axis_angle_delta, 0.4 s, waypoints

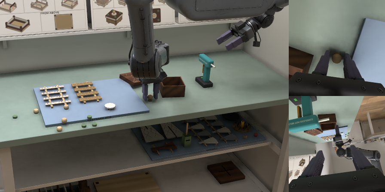R 381 -289 1010, 0 87 -49, -100 0 0, 70. L 379 45 802, 0 0 -100, 0 100 0, 37. Base. Camera -1166 676 1630, 83 -33 -44, -35 -94 4

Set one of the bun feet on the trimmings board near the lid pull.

left position: 0.0 1.1 2.8; rotation: 0.72 0.01 -0.70 0.7; gripper: 4.0
base: 0.0 0.0 0.0
